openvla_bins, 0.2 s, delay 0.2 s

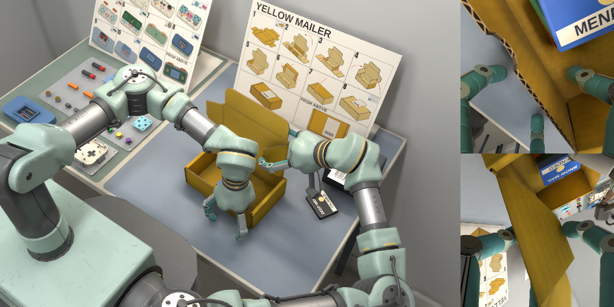R 104 -8 1127, -61 -6 79, -72 -37 -59, 49, tips 0 -28 147, 35 20 147, -26 15 147. L 5 161 1152, -4 67 74, 64 -55 53, 77, tips 0 46 146, 41 -23 147, -41 -23 147. Base. Camera 1015, 0 -63 -78

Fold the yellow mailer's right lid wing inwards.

128 129 132 128 128 128 70 128 130 128 128 128 128 130 127 128 128 128 128 128 128 128 146 128 128 128 128 128 128 128 128 128 128 128 128
